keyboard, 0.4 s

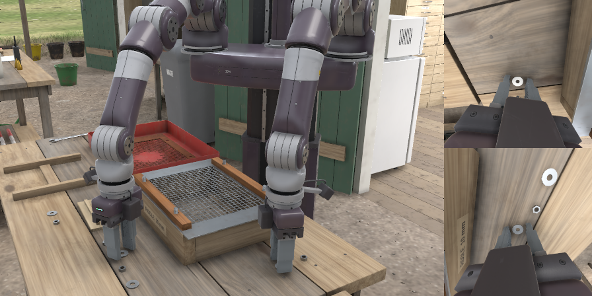R -206 516 825, 0 100 -1, -51 -1 -86, 34. L 113 515 779, -1 100 -1, -17 1 99, 34. Base. Camera 532, 0 34 94, 100 0 0

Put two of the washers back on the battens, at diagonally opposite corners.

R> f6 L> f5
